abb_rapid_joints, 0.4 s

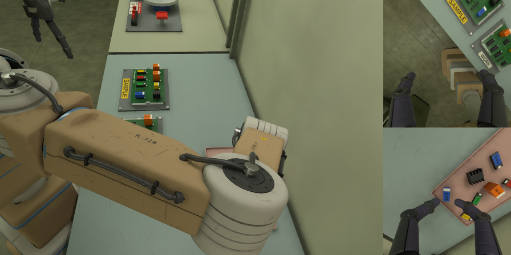R joints 86 84 -110 100 -65 -5 111, 259 -537 65, 0 0 -100, 100 -10 0, 28, tips 0 -23 146, 0 22 147. L joints 126 19 -108 121 -68 26 -78, 310 148 274, 0 0 -100, 0 -100 0, 126, tips 0 75 146, 0 -74 147. Torso joints 606. Base. Camera -62 -591 724, 57 34 -74, 56 -83 5
T_ROB_R: MoveAbsJ [85.8,84.2,-110.1,100.1,-65.4,-4.6,110.6], vmax, fine, tool0;
T_ROB_R: g_MoveTo 28.4;
T_ROB_R: Set_thumb [0.0,-22.6,146.3];
T_ROB_R: Set_index [0.0,22.5,146.7];
T_ROB_L: MoveAbsJ [126.0,18.7,-107.6,120.9,-67.6,26.0,-77.9], vmax, fine, tool0;
T_ROB_L: g_MoveTo 126.1;
T_ROB_L: Set_thumb [0.0,74.6,146.0];
T_ROB_L: Set_index [0.0,-74.0,146.5];
Set_torso [606.4];
Set_base [0.0,0.0,0.0];

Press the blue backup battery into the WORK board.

T_ROB_R: MoveAbsJ [79.7,81.0,-112.6,96.4,-56.8,-5.1,109.8], vmax, fine, tool0;
T_ROB_R: g_MoveTo 28.5;
T_ROB_R: Set_thumb [0.0,-22.5,146.3];
T_ROB_R: Set_index [0.0,22.0,147.0];
Set_base [0.0,-0.3,0.0];
